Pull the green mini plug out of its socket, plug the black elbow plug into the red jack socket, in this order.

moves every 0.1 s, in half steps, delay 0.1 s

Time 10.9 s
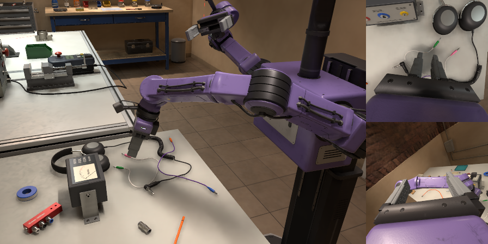C526 R517539477464507407413532537094e543569604 L466630459464593494486501599027e551557412

L566506463498454501500
L566506463499454503500
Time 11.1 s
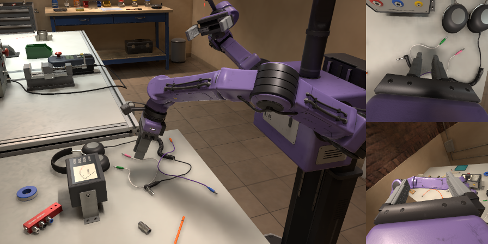C526 R517539477464507407413533537094e543569604 L471630456465593489473501596027e554553411

L566506463499456503500
L563510465499456503500
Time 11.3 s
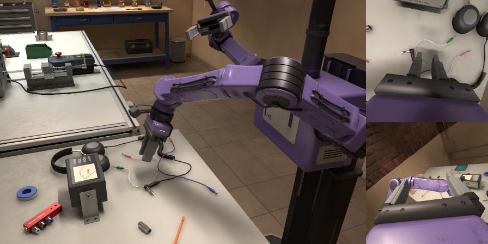C526 R517539477464507407413533537094e543569604 L477630453466593485461500592027e556550409

L549518472498458501500
L533524481498464501500
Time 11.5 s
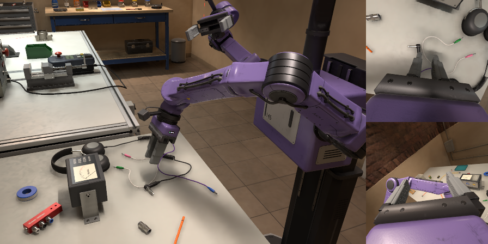C526 R517539477464507407413532537094e543569604 L482631450467592481449500586027e558548408

L515520490498476501500
L507512496
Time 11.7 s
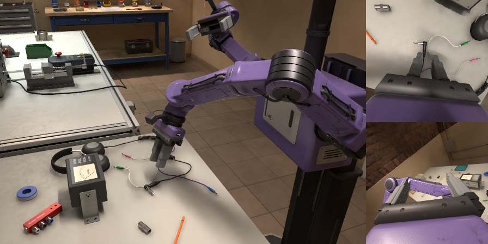C526 R517539477464507407413532537094e543569604 L485633448468592477441500581027e558548409

hold
hold
